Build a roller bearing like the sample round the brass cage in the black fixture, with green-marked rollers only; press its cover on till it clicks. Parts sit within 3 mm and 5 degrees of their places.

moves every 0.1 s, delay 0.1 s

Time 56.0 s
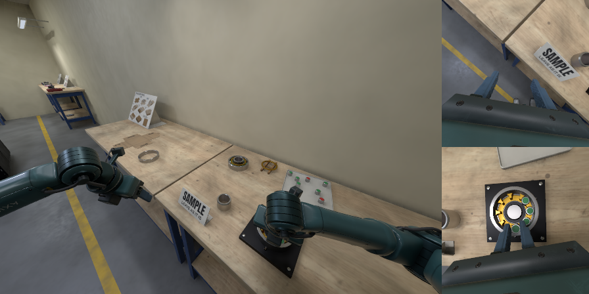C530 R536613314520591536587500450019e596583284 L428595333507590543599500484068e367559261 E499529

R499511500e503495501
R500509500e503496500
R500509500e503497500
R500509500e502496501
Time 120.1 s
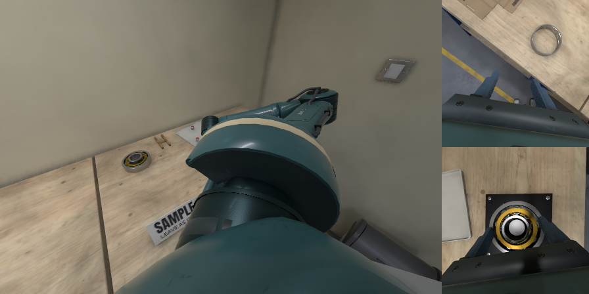C540 R502614367527591532576500435094e559544340 L372591197461590520546500589068e421555117 E427540

R500494500
hold
R500498500
hold
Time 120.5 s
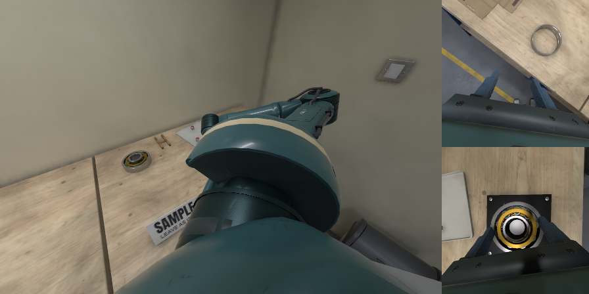C540 R502612367527591532576500435094e559544340 L372591197461590520546500589068e421555117 E427540

R500500500
R500500500500500500476
R501500501
R501501502
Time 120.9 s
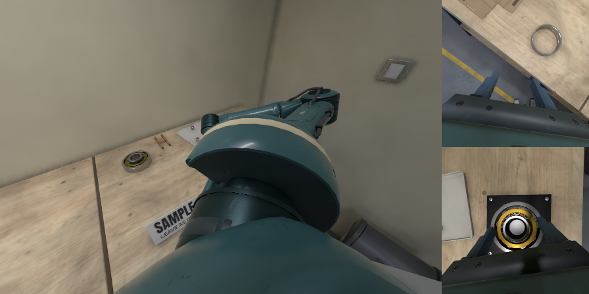C540 R502612367527591532576500435081e559544340 L372591197461590520546500589068e421555117 E427540

R501504502
R501506501
R500507500
R500507500
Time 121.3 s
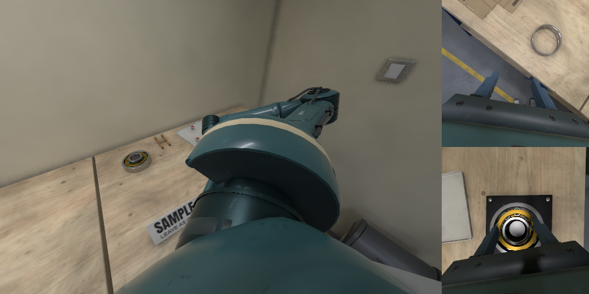C540 R503614367527591532576500435070e559544340 L372591197461590520546500589068e421555117 E427540

R500508500
R500511500499500500500
R500514500
R500516500e497503502
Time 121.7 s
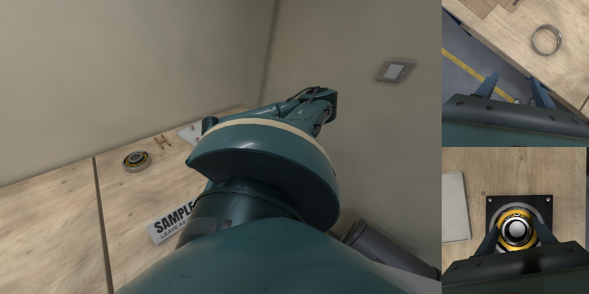C540 R502615368528590534576501435070e558543342 L372592197461590520546500589068e421555118 E427540

R500517500e498505501
R500516500
R500511500
R500506500
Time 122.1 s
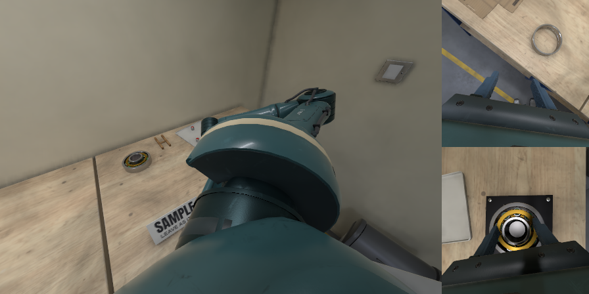C540 R502615368528590534576500435070e558544342 L372592197461590521546500589068e421555118 E427540

R500500500
R500494500
R500488500
R500485499
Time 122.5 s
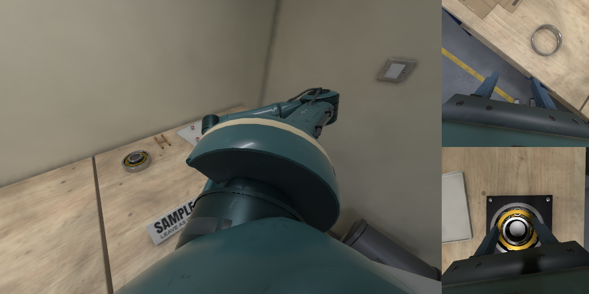C540 R503613367528591532576500435070e559544340 L372591197461590520546500589068e421555117 E427540

R500488500
R500492501
hold
hold
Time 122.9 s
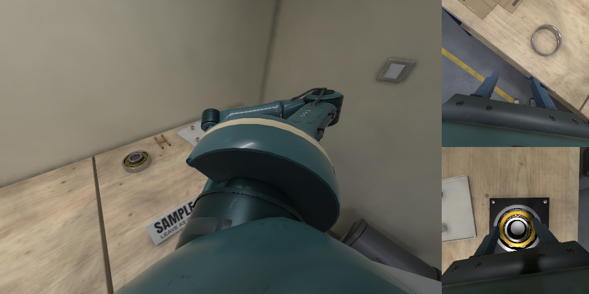C540 R503608367527591532576500435070e560544339 L372591197461590520546500589068e421555117 E427540

R500500500
hold
R500498500500500500540
R500491500
R499482499
R492472496
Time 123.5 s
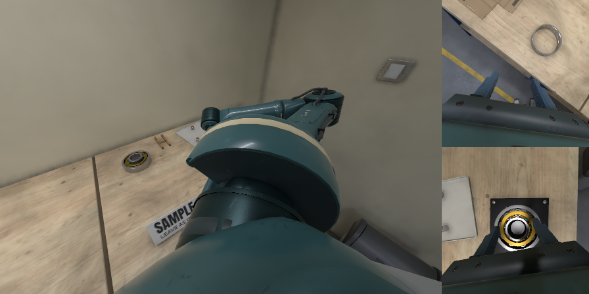C540 R503607367527591532576500435070e561544339 L372591197461590520546500589068e421555117 E427540

R484466492e489495511
R473471487e476487521 Le500498499
R464479482e465484527
R460487479
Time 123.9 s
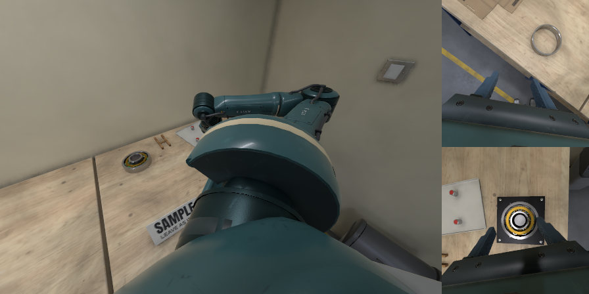C540 R494593363527591532576500435095e552540346 L372591197461590520546500589068e421555117 E427540

R462492480
R471496485
R480497490
R490498495500500500500
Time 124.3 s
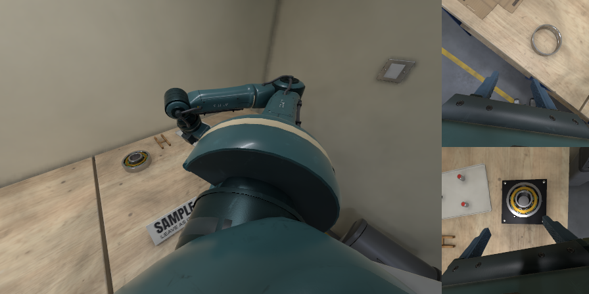C540 R481590356527591532576500435110e539540353 L372591197461590520546500589068e421554117 E427540

hold
R500501500
hold
hold
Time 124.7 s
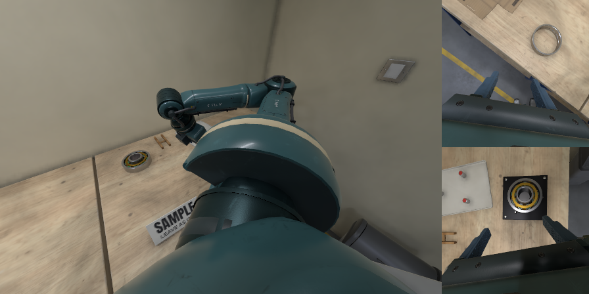C540 R478589355527591532576500435110e536541355 L372591197461590520546500589068e421555117 E427540

hold
hold
hold
hold
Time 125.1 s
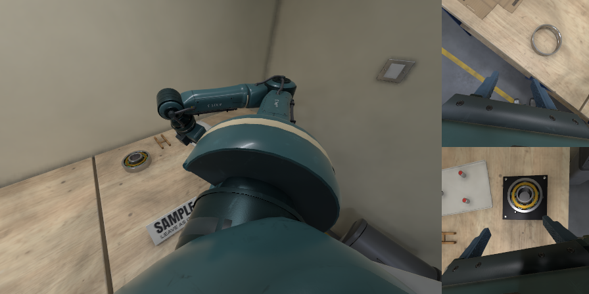C540 R478589355527591532576500435110e536541355 L372591197461590520546500589068e421555117 E427540

hold
hold
hold
hold
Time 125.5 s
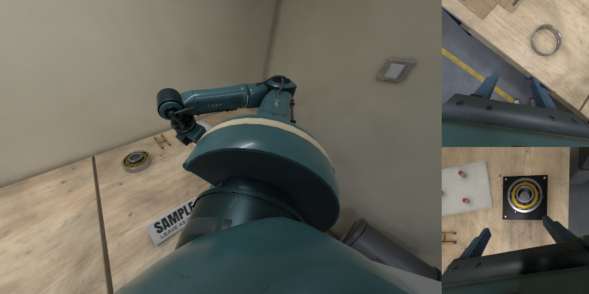C540 R478589355527591532576500435110e536541355 L372591197461590520546500589068e421555117 E427540

done
